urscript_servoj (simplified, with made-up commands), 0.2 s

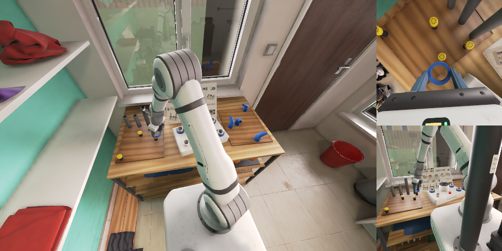R joints -23 34 112 18 22 -45, 545 237 136, 15 19 -97, 80 -60 0, 56. Torso joints 521. Base. Head -12 49. Camera 0 134 790, 65 -13 -75, -20 -98 0
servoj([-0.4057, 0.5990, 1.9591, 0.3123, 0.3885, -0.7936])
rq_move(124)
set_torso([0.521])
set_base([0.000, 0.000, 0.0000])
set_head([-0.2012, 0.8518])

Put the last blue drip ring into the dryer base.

servoj([-0.3202, 0.5224, 2.0962, 0.3890, 0.3510, -0.9560])
rq_move(149)
